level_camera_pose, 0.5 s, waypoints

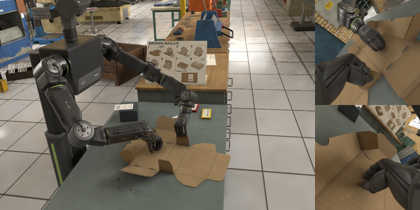R -80 885 1332, 0 100 1, 39 -1 92, 11, tips 13 29 104, 18 52 105, 3 54 105, -10 55 102, -23 57 92. L 62 835 1388, 1 100 -1, 51 0 86, 0, tips 13 -33 104, 18 -44 106, 3 -43 104, -11 -41 103, -23 -41 92. Base. Camera 900, -3 43 90, 100 6 0
R480721583500600501539499592011t500500500i500500500m500500500r500500500l500500500 L515709597501600499551500586000t500500500i500500500m500500500r500500500l500500500 B500500500

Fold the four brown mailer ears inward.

R480723582500600500538500592028t499488501i500508501m500501501 L511709599523597491550496586000t504468481i498523488m501507496r502507497l500501500
